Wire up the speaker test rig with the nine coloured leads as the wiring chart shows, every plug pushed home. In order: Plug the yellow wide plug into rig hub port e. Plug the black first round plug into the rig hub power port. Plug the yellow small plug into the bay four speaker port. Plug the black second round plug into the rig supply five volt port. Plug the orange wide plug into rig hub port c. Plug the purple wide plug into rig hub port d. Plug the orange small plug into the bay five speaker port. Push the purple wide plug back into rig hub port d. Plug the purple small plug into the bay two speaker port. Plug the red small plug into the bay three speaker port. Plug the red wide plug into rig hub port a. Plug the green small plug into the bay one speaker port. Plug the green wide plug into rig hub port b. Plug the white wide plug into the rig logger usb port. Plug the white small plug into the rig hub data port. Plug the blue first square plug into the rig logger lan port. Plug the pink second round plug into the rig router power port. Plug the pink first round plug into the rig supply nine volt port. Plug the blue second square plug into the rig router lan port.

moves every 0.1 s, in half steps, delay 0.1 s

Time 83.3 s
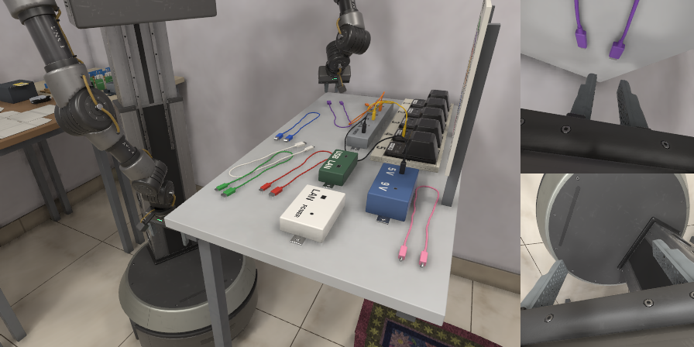C529 R418687478495598520406489533110e395564446 L568600584507571570401500510028e567501567

L498510502
hold
hold
L496516498e502506490
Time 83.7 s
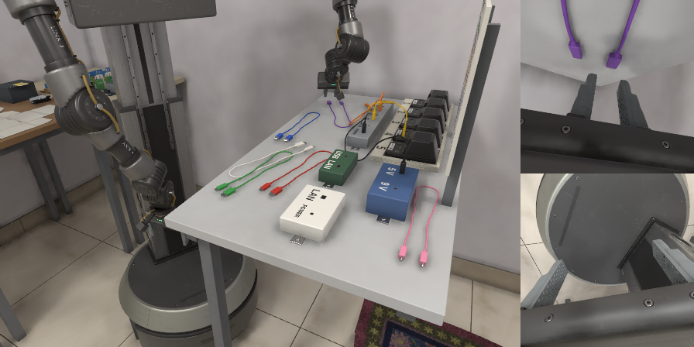C529 R418687478495598520406489533110e395564446 L567602585507570571401499511028e567502566

L494530496498500500500
L494536496
L498530500
L500518502
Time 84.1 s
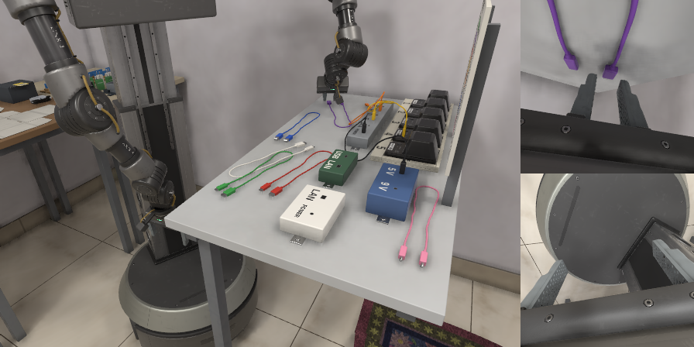C529 R418687478495598520406489533110e395564446 L567607584507571570401500511028e566506563

hold
hold
L498500500500500498472
hold
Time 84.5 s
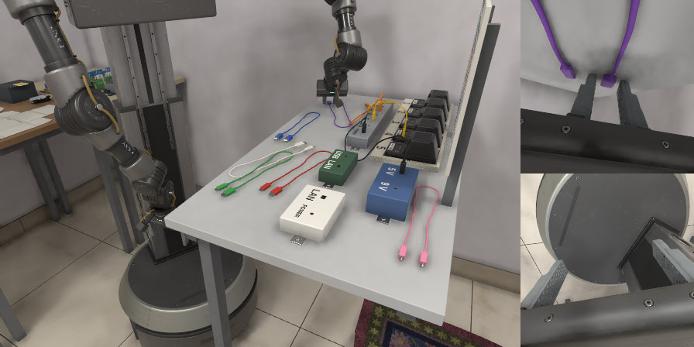C529 R418687478495598520406489533110e395564446 L567609584507571570401500511028e566506563

L500500500500500500500
L500500500
hold
hold
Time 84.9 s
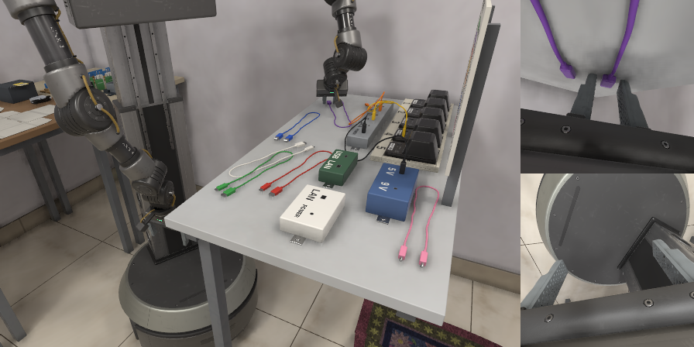C529 R418687478495598520406489533110e395564446 L567609584508571570401500511016e566506563

hold
hold
hold
hold
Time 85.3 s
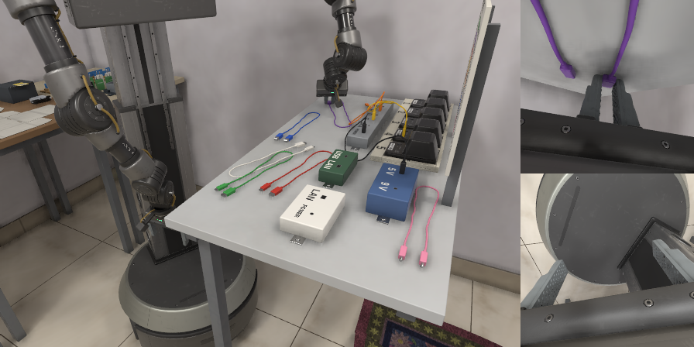C529 R418687478495598520406489533110e395564446 L567609584508571570401500511015e566506563

L500474498492494498500
L500446496482488495500
L503428484470480491500
L505430466460472489500
